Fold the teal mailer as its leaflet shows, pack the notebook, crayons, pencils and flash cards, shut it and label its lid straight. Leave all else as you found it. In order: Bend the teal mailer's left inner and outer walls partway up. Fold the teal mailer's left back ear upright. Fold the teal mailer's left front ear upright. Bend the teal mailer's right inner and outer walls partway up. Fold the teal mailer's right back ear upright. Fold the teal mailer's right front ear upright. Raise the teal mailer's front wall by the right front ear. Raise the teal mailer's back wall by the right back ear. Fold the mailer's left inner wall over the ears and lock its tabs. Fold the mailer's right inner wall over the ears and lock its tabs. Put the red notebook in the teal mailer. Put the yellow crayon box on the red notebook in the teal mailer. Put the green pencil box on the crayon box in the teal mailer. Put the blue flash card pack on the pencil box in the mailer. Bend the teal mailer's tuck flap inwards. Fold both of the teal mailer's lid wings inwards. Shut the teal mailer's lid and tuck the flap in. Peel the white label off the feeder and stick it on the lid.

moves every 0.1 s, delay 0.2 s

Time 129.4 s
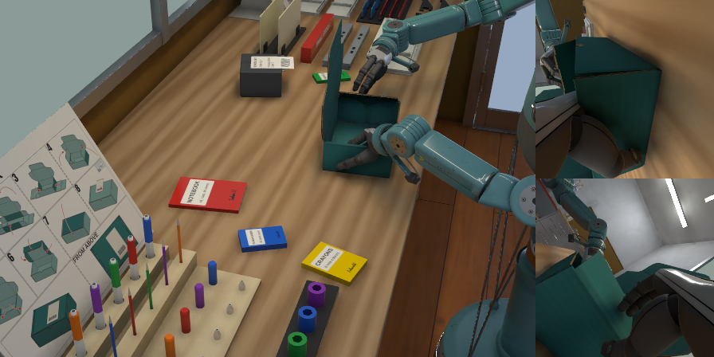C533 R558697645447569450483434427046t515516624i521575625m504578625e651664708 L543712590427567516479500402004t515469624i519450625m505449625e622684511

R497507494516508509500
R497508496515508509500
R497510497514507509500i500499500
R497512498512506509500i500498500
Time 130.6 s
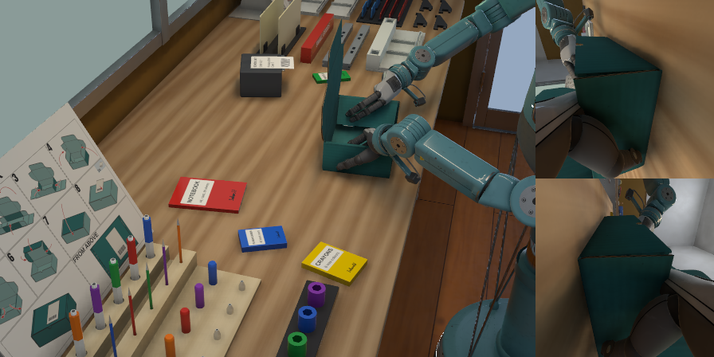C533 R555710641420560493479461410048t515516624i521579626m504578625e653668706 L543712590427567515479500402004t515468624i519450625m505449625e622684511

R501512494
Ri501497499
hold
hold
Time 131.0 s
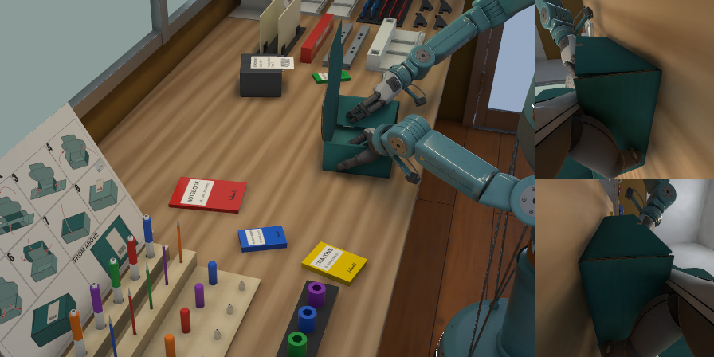C533 R555711641422562493478462410047t515516624i521578626m504578625e650665707 L543712590427567515479500402004t515468624i519450625m505449625e622684511

hold
hold
hold
hold
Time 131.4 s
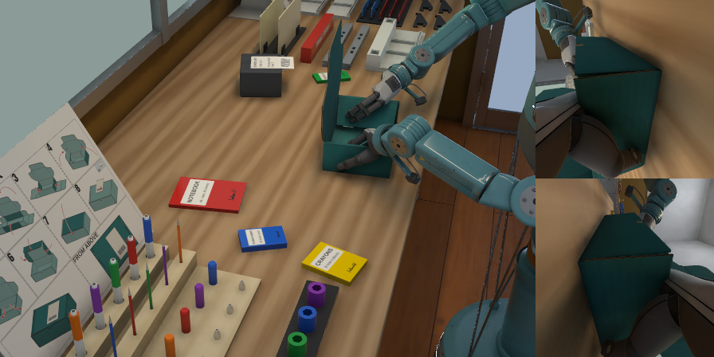C533 R555711642423563494476462411047t515516624i522578625m504578625e649663708 L543712590427567515480500402004t515468624i519450625m505449625e622684511

hold
R503509487503496502500t500504500i499499500m500495500e504511492
R504508489506496501500i499500500e490493500
R504507491510496501500t500504500m500495500e480479503
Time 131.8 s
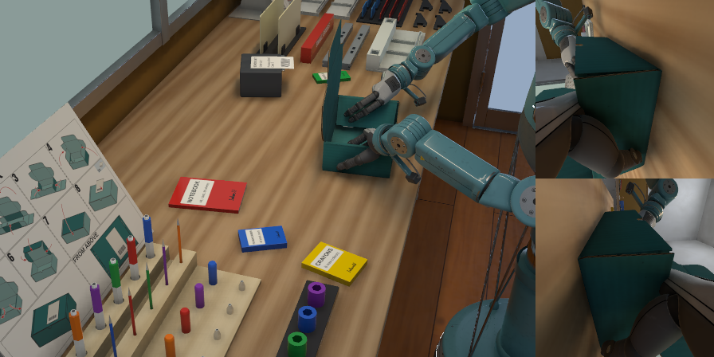C533 R554711642421562496475463411047t515516624i522578625m504578625e649663708 L543712590427567515480500402004t515468624i519450625m505449625e622684511

R502504496513497501500t500504500m500501500
R502503499515498500500m500501500
R501501504517500499500t500503500i500500501
R501500506516500498500t500503500i501500500
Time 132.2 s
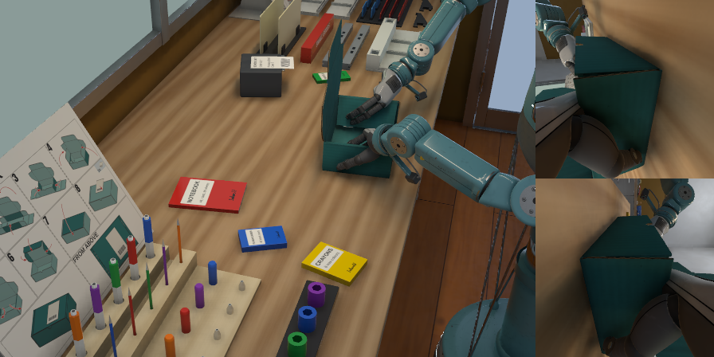C533 R555711642424564503478478405041t515521624i521579625m504575626e639650711 L543712590427567515479500402004t515468624i519450625m505449625e623684511

R500500506513500498500
R499500505508500499500t500503501i500500499
R499500503504500500500t500503500
hold
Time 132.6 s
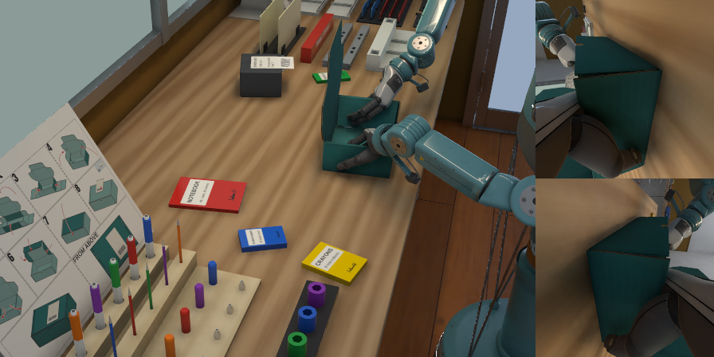C533 R556711644425565515478498402040t516524624i521582625m504576626e628636709 L543712590427567515479500402004t515468624i519450625m505449625e623684511

Rt499504500i500499501
hold
Ri500499500
Rt500503500i500500499
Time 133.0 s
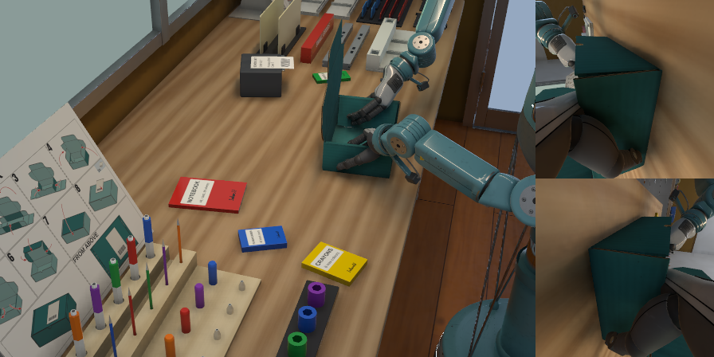C533 R556711644425564517478500402038t515527624i521583625m504577626e627634708 L543712590427567515479500402004t515468624i519450625m505449625e623684511

Rt500504500i500501500
hold
Rt500503500
Rt500503500
Rt500503500i500501500
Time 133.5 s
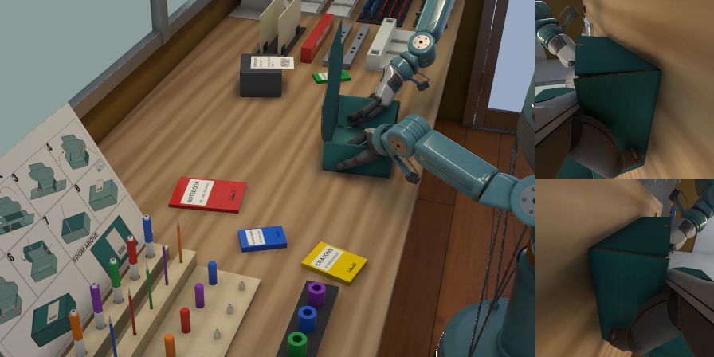C533 R556711644425564517478500402034t515532625i521585625m504577626e627634708 L543712590427567515479500402004t515468624i519450625m505449625e623684511

Rt500503500
Rt500503500m500499500
Rt500504500
Rt501507497i500495500m500496499
Rt502522490i500484498m500490497
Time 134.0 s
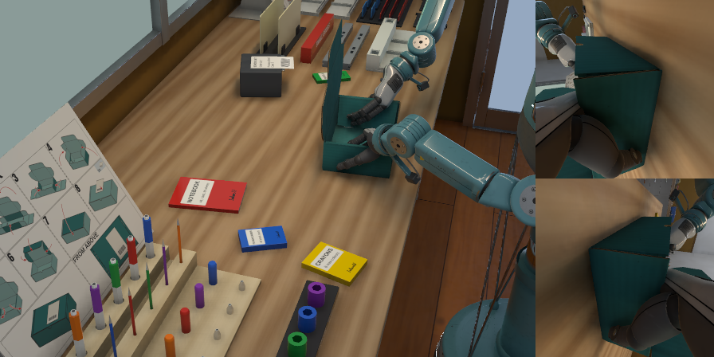C533 R556711645425564517478500403031t515536625i521586626m504578626e627634708 L543712590427567515479500402004t515468624i519450625m505449625e623684511

Rt505534481i499474496m501484495
Ri499479496
Rt504532482
Rt504533481i500484497
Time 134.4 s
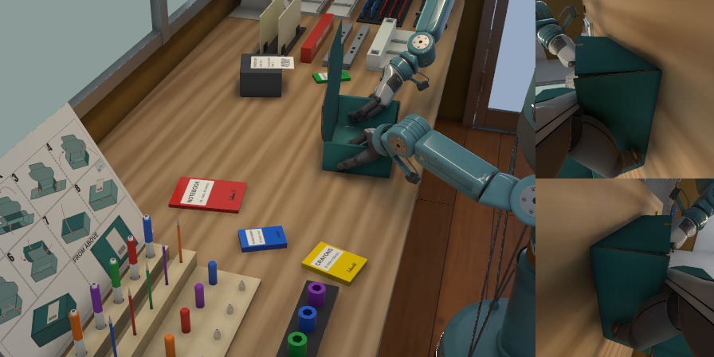C533 R556711645426565518477501403018t516540623i521576625m504572624e627634708 L543712590427567515479500402004t515468624i519450625m505449625e623684511

Rm500490497
Rt504532482m500491497
Rt502516493i500492499m500495499
Rt500499500i499500500m501500500
Rt500499500i500501500m500501500
Rt500499500i500502500m500502500
Rt500500499i500502500m500503500
R499501500500500500500t500499499i500503500m500504500
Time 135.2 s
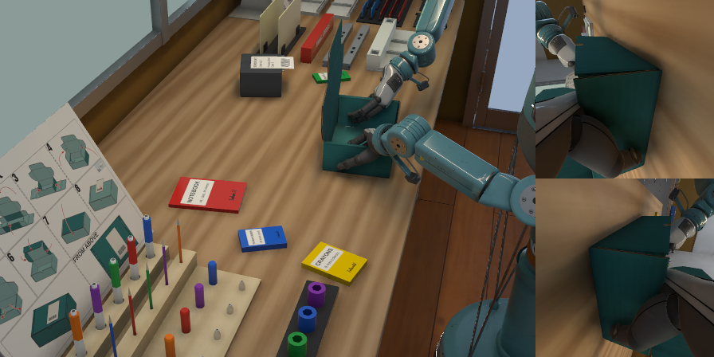C533 R556711645426565517478500403023t516537624i521577625m505573624e627634708 L543712590427567515479500402004t515468624i519450625m505449625e623684511

Rt500485500i500509500m500510500
Rt500472500i501515500m500513501
Rt500476501i501515500m500510501
Rt500487500i501510499m500503500
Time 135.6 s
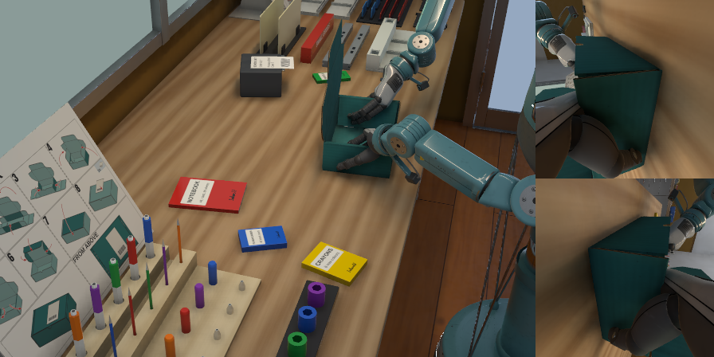C533 R556711645426565517478500403039t516529624i521585625m505580624e627634708 L543712590427567515479500402004t515468624i519450625m505449625e623684511

Rt500497500m500498500
hold
Ri500496500
Ri500493501m500497500
Ri500492501
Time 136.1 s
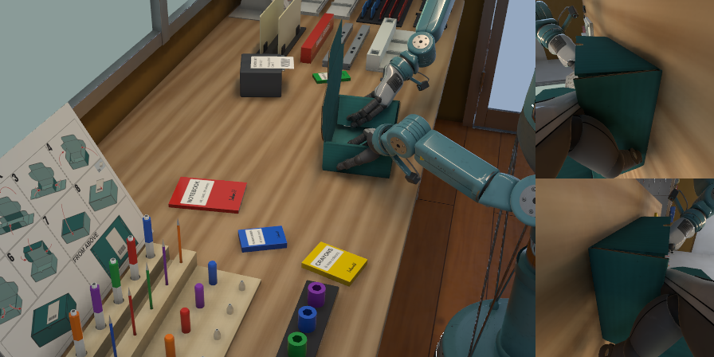C533 R556711645426565517478500403066t516511624i522598624m504587625e627634708 L543712590427567515479500402004t515468624i519450625m505449625e623684511

Ri500493501
Ri499494501
Ri499495500
Ri500495500
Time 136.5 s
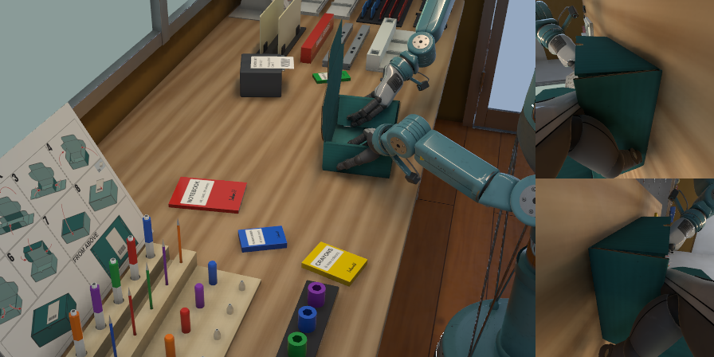C533 R556711645426565517478500403062t515511624i522592625m504584625e627634708 L543712590427567515479500402004t515468624i519450625m505449625e623684511

Ri500496500m500498500
hold
hold
hold
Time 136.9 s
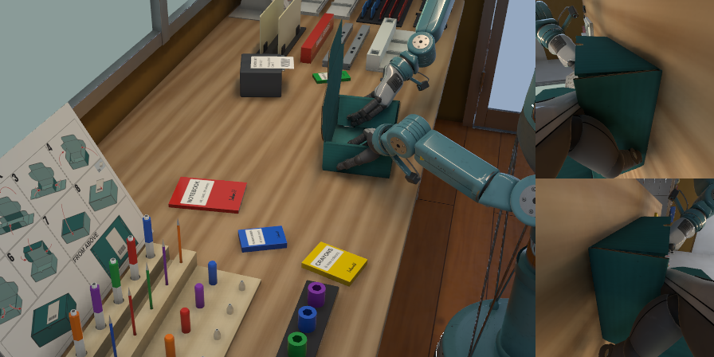C533 R556711645426565517478500403060t515511624i521588625m504583625e627634708 L543712590427567515479500402004t515468624i519450625m505449625e623684511

hold
hold
hold
hold
Ri500498500
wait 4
R498502500500500498500i500499500
R498503499499500496500
R498505499498500492500
R497507499497500488500
R497506500498500490500i501499501
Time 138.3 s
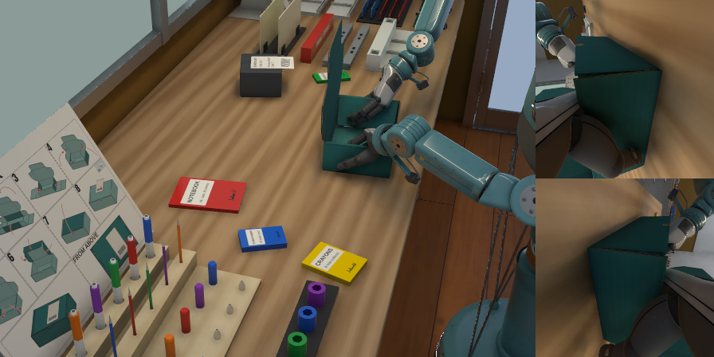C533 R556711644427567517478500403059t516511624i521588625m504582625e626633708 L543712590427567516479500402004t515468624i519450625m505449625e623684511

hold
hold
hold
Rt500501500i500503499
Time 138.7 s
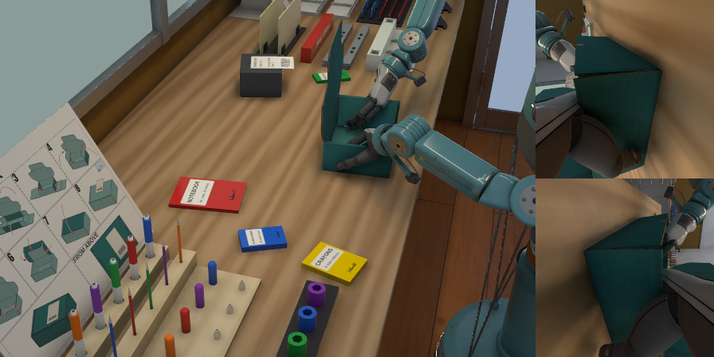C533 R556713644436575514478500403059t516511624i521588626m504582625e622629705 L543712590427567516479500402004t515468624i519450625m505449625e623684511

Rt500505500
hold
Rt500505500
Rt499504500
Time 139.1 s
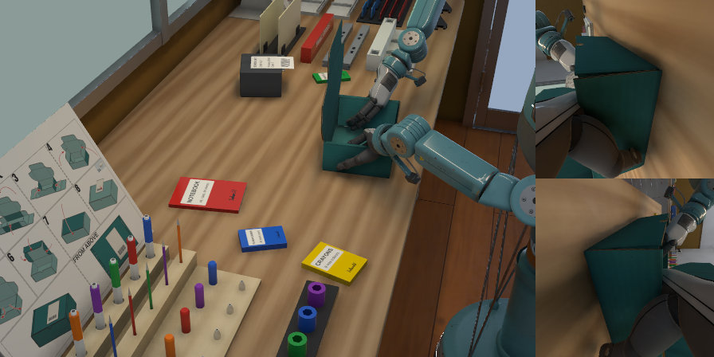C533 R556713644436575515478500403058t516513624i522590625m504583625e622629705 L543712590427567516479500402004t515468624i519450625m505449625e623684511

hold
Rt500503500
Rt500503500
hold
Rt500502500
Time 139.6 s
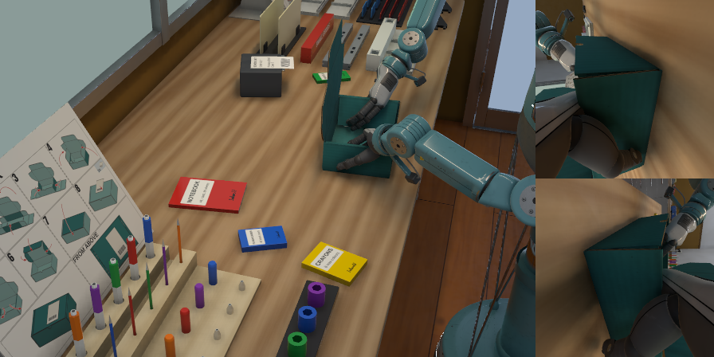C533 R556713644436575515478500403053t515519624i522591625m504583625e622629705 L543712590427567516479500402004t515468624i519450625m505449625e623684511

Rt500502500
hold
Rt500502500
hold
Rt500502500
hold
Ri499496501m500498500
Rt501514496i499486500m500494499
Rt503529491i499477499m500488498
Rt504535485i499473496m500486497
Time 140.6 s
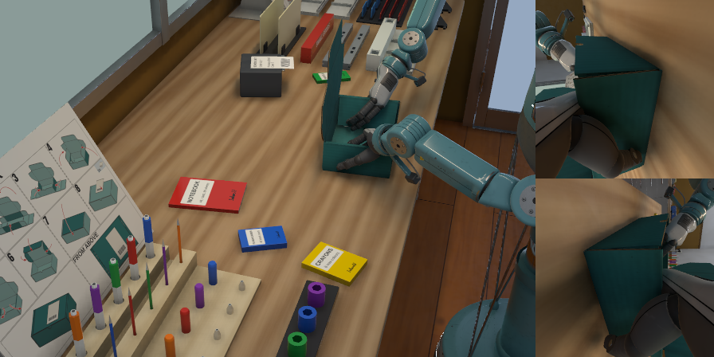C533 R556713644436575515478500403048t515523624i521590625m504583625e622629705 L543712590427567516479500402004t515468624i519450625m505449625e623684511

Rt503525489
Rt503529486i500476494m500487497
hold
Rt503530485i500477493m500487497
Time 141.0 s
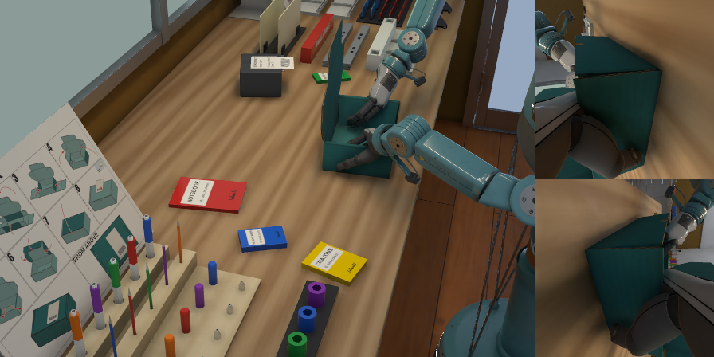C533 R556713645436575515477500403022t517538621i520576625m504573624e622629705 L543712590427567516479500402004t515468624i519450625m505449625e623684511

Rt503532483i499479493m501488497
Rt503532483m501489497
Ri500483495
Rt504532482
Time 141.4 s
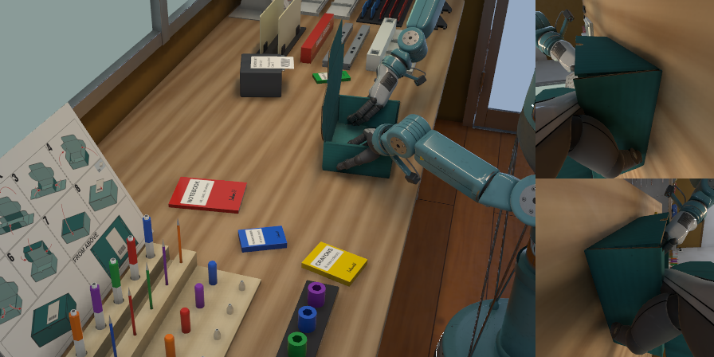C533 R556713645437576515477500403013t517539621i521569624m504567624e622628705 L543712590427567516479500402004t515468624i519450625m505449625e623684511

Rm500491497
hold
Rt503532482i499486495
hold
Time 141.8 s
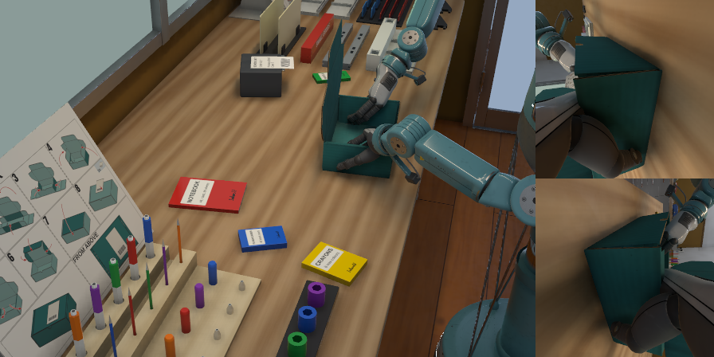C533 R556713645437576516477501403011t517540622i521566624m505565624e622627705 L543712590427567515479500402004t515468624i519450625m505449625e623684511

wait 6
Rm500491496
hold
hold
hold
Ri500487496
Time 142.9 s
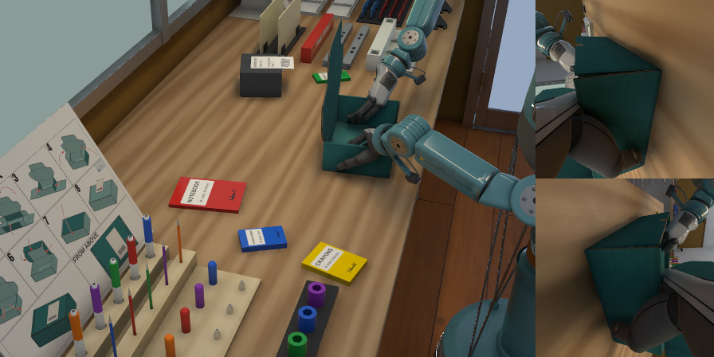C533 R556713645437576516477502403010t517541622i521566624m505565624e621627705 L543712590427567515479500402004t515468624i519450625m505449625e623684511

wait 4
Rt502532481
hold
hold
R499502497497499501500e502504502
R500502497496499501500
R499501497494498503500
R499500497492498503500
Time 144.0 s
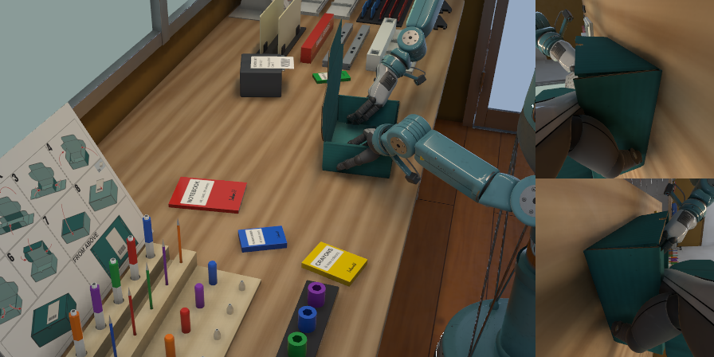C533 R556713645437576515476500403009t516541622i521565624m504565624e621627705 L543712590427567515479500402004t515469624i519450625m505449625e623684511

R500500497491498503500i500489496
R500500498491498504500e521524512
Ri499490497
R500500498t504533480
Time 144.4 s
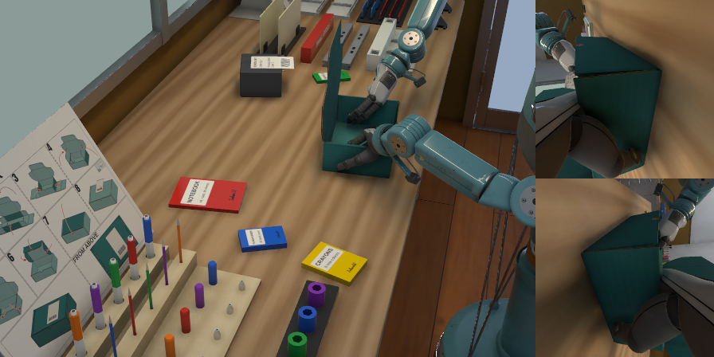C533 R556713645437577509475491404009t516540622i521564624m504565624e625631707 L543712590427567515480500402004t515469624i519450625m505449625e623684511

hold
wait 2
Rt502518492i500495498m500495498
Rt500499500i500499500m500499500
Ri500501500m500501500
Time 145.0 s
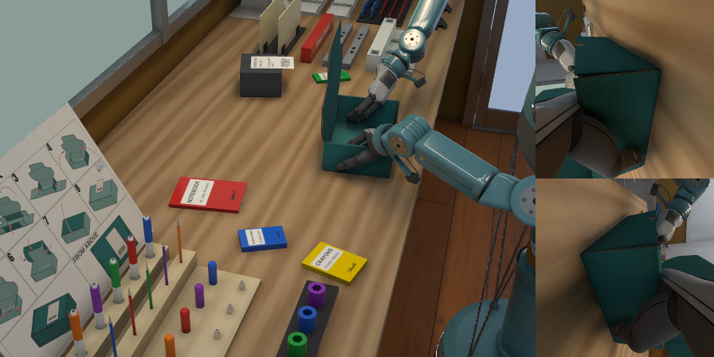C533 R556713645437577508474489404009t515541622i521564624m505565624e626632708 L543712590427567515480500402004t515469624i519450625m505449625e623684511

Rt500499500i500502500m500502500
Rt500500499i500503500m500503500
Rt500500499i500504500m500503500
Rt499487500i500510501m500509500
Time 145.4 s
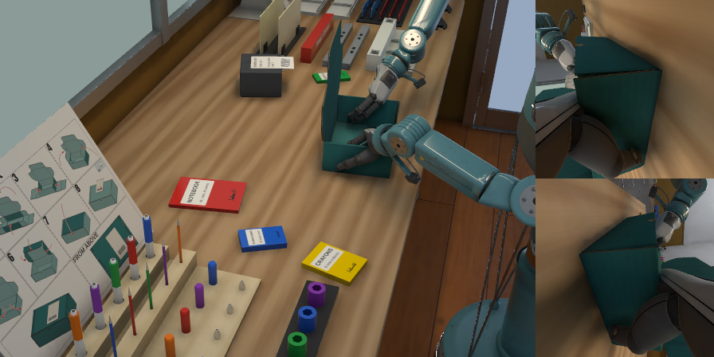C533 R556713645435576506476488404015t516536623i521566624m505567624e627633709 L543712590427567515480500402004t515469624i519450625m505449625e623684511

Rt499483501m500508501
Rt499484501i500506501m500505501
Rt500493502i500501501m500500501
Rt500499501i500498500
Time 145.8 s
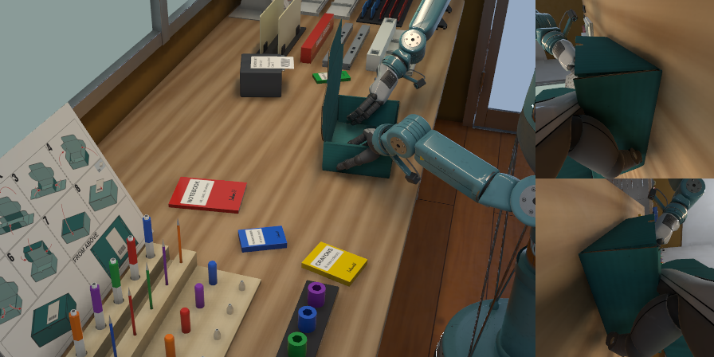C533 R556712644435576505477487404037t515523623i521575625m504575625e628634709 L543712590427567515479500402004t515468624i519450625m505449625e623684511

Ri500498500
hold
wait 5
R499502500501499500500
R499503500503499499500
